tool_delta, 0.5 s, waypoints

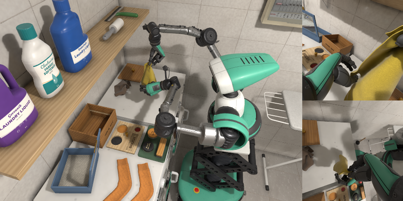R 1 693 1028, -43 87 -24, 76 49 41, 0, tips 15 38 126, 24 50 126, 7 49 127, -10 43 56, -22 42 51. L -45 852 1005, -50 52 69, 81 0 59, 19, tips 15 -29 124, 24 -64 126, 6 -63 126, -10 -40 66, -22 -39 59. Base. Camera 1043, 0 70 71, 100 0 0

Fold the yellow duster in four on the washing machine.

R500500500t501520493i497491496m499491495r500500500l501499501 L500500500500500500483t500492500i500511500m500509500r500500500l501500499 B500500500
